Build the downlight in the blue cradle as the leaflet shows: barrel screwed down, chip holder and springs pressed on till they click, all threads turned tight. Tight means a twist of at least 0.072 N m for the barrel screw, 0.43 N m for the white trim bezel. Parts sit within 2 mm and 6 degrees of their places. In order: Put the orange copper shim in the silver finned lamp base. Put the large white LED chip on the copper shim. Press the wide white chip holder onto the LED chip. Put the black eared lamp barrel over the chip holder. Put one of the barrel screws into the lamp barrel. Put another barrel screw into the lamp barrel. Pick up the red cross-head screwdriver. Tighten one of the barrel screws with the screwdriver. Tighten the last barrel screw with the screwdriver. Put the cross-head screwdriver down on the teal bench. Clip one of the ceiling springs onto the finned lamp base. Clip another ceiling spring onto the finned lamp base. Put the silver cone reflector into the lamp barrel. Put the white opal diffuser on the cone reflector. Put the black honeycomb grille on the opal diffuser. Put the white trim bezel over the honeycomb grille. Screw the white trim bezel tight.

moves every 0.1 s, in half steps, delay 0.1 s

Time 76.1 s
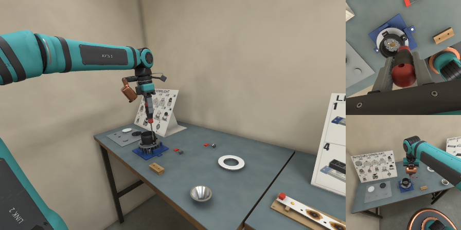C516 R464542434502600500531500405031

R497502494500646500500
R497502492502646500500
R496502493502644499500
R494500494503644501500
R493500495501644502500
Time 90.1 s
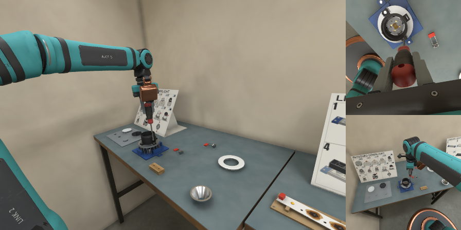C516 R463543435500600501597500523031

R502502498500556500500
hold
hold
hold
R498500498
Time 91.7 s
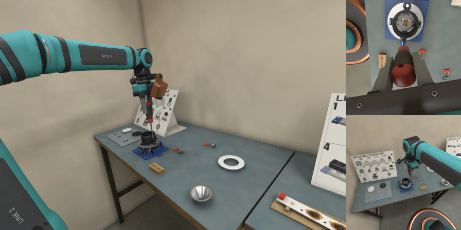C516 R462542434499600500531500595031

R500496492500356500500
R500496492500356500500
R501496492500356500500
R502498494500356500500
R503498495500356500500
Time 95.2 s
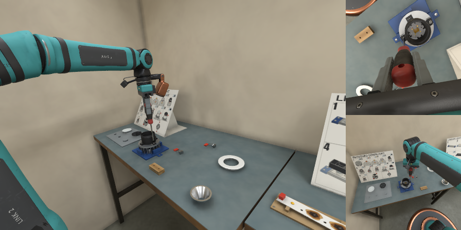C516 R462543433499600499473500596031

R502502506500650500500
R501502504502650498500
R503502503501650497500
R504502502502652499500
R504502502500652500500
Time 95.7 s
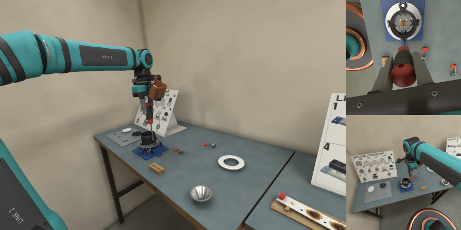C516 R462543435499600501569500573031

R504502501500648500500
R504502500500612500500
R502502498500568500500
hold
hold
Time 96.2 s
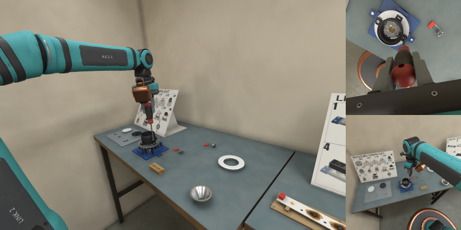C516 R463543435500600501600500494031

hold
hold
R498496498500492500500
R498492498500476500500
R496492498500438500500
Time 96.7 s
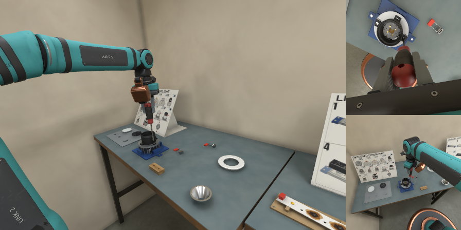C516 R463543435500600501600500491031

R494492496500400500500
R494494496500372498500
R495496495500360498500
R496496494501358498500
R494498494500356500500
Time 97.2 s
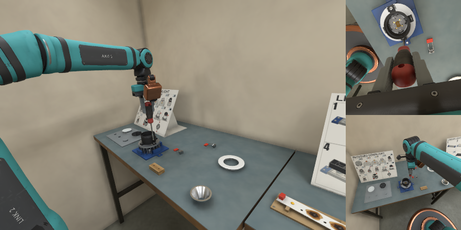C516 R463542435500600501580500561031

R496498493500356500500
R497498492500356500500
R499498492500356500500
R498496492500356500500
R500496492500356500500
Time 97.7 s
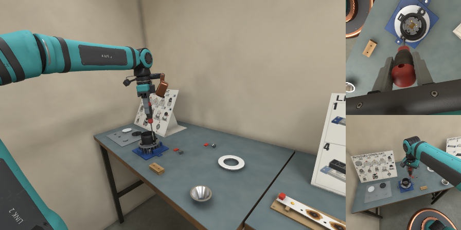C516 R462542434499600500482500598031

R501496494500356500500
R503498493500356500500
R503498495500356500500
R504498496500354500500
R505498497500354500500
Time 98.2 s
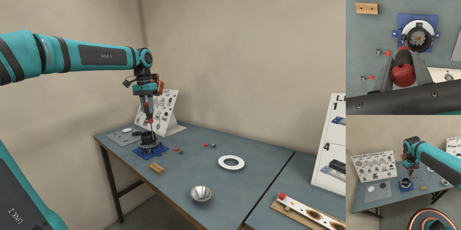C516 R463542433500600499411500546031

R506498498500356500500
R504498499500356500500
R504496500500356500500
R504496501500356500500
R504496502500356500500
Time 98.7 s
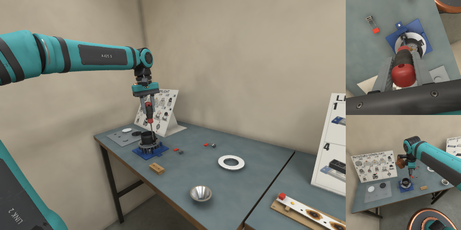C516 R464542433501600499414500449031

R503498502500356500500
R501498504499354499500
R500498504499358498500
R499502503500392500500
R498506500
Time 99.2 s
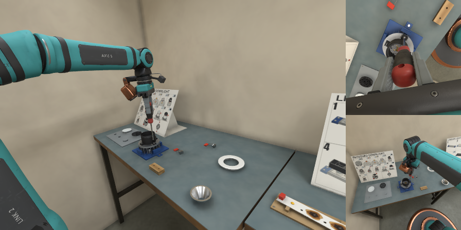C516 R464542434502600500496500400031

R498506498500510500500
R498504496500574500500
R497504494500618500500
R498502494500640500500
R497502493500648500500
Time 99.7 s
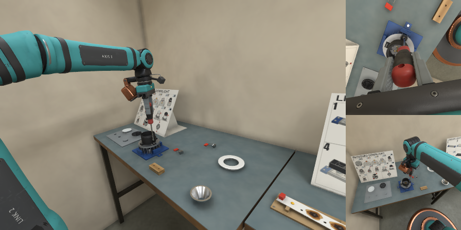C516 R464543433502600499472500404031

R495502493503650501500
R494502494503650501500
R493502496501650499500
R492502497500650500500
R492502499502650501500
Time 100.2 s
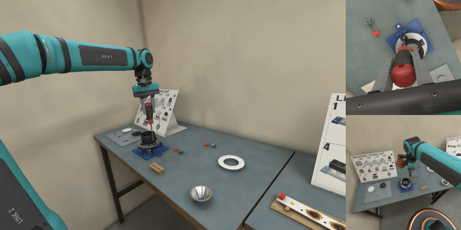C516 R464543433500600498401500485031

R492502499502650500500
R492502500502650500500
R492502502502650499500
R493502504502650499500
R494502505502650499500
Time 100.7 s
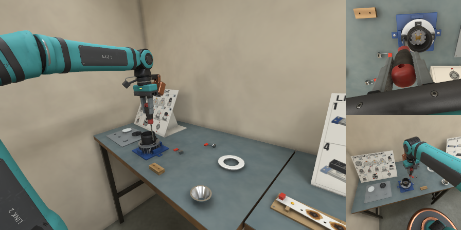C516 R462543433499600499429500570031

R496502505501650498500
R497502505500650500500
R500502506500650500500
R502502506500650500500
R503502506500650500500
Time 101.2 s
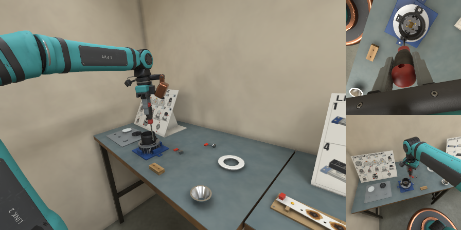C516 R462543434498600500524500597031

R503502503499652498500
R504502502502652499500
R504502502501650499500
R504502501500646500500
R504502500500612500500
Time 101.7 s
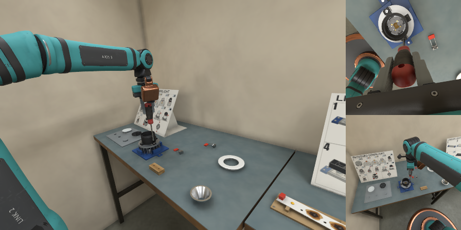C516 R463543435500600502598500519031

R502502498500568500500
hold
hold
hold
hold
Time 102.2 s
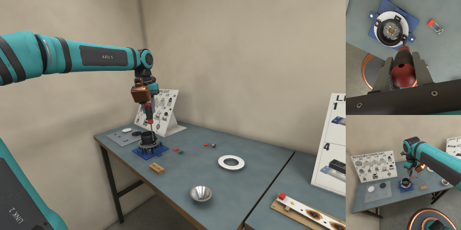C516 R463543435500600502599500490031

R498496498500492500500
R498492498500476500500
R496492498500438500500
R494492498500398498500
R492494496500370498500
R493496495500356498500
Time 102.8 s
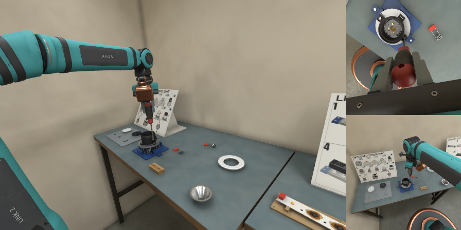C516 R463542435500600501599500517031

R494496493500354500500
R494498494500352500500
R497498494500352500500
R497498492500352500500
R499498492500352500500
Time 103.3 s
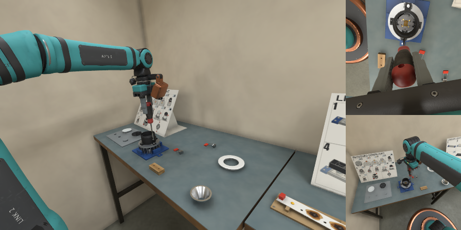C516 R462542434499600500538500593031

R501498492500352500500
R500496492500352500500
R502496492500352500500
R503496495500352500500
R504498495500352500500
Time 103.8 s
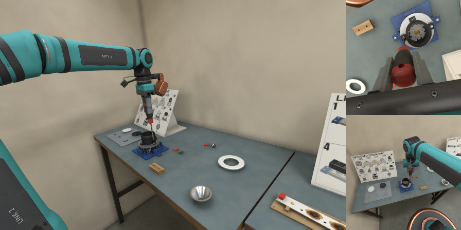C516 R462542433499600499440500580031

R505498496500352500500
R505498497500358500500
R503502497500398500500
R502506498500450500500
R498506498500522500500
